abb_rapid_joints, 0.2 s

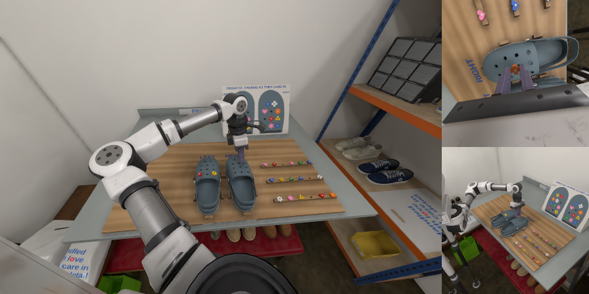R joints -70 98 81 107 67 92 28, 680 77 139, -7 -20 -98, -92 -36 14, 20. Torso joints 651. Base. Camera 250 26 570, 71 23 -66, 31 -95 0
MoveAbsJ [-69.6,98.4,80.5,107.4,67.5,92.0,28.2], vmax, fine, tool0;
g_MoveTo 19.8;
Set_torso [651.3];
Set_base [0.0,0.0,0.0];

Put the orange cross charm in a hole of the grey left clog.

MoveAbsJ [-75.5,96.8,79.8,105.3,66.4,94.9,35.6], vmax, fine, tool0;
g_MoveTo 0.2;
